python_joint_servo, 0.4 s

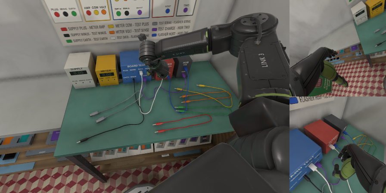R joints 103 49 -119 99 -115 85 -23, 533 -345 115, 35 10 -93, -10 -98 -15, 13, tips 17 27 107, 17 67 108, 6 43 74, -10 40 66, -22 39 59. L joints 110 96 -86 141 82 -81 46, 332 327 258, 0 0 -100, -100 0 0, 96, tips 15 12 123, 21 -106 124, 4 -106 125, -13 -107 122, -28 -104 102. Torso joints 459. Base. Head -29 50. Camera 89 -37 574, 57 -32 -76, -49 -87 0
right.servo_j([1.802, 0.857, -2.085, 1.731, -2.007, 1.486, -0.398])
right.gripper.move(0.013)
right.move_thumb(0.017, 0.027, 0.107)
right.move_index(0.017, 0.067, 0.108)
right.move_middle(0.006, 0.043, 0.074)
right.move_ring(-0.010, 0.040, 0.066)
right.move_little(-0.022, 0.039, 0.059)
left.servo_j([1.926, 1.676, -1.492, 2.469, 1.427, -1.415, 0.807])
left.gripper.move(0.096)
left.move_thumb(0.015, 0.012, 0.123)
left.move_index(0.021, -0.106, 0.124)
left.move_middle(0.004, -0.106, 0.125)
left.move_ring(-0.013, -0.107, 0.122)
left.move_little(-0.028, -0.104, 0.102)
torso.move(0.459)
base.move(0.000, 0.000, 0.000)
head.move(-0.510, 0.864)

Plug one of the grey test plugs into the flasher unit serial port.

right.servo_j([1.808, 0.830, -2.049, 1.745, -1.879, 1.318, -0.734])
right.gripper.move(0.014)
right.move_thumb(0.017, 0.026, 0.106)
right.move_index(0.017, 0.068, 0.108)
right.move_middle(0.006, 0.044, 0.073)
right.move_little(-0.021, 0.039, 0.059)
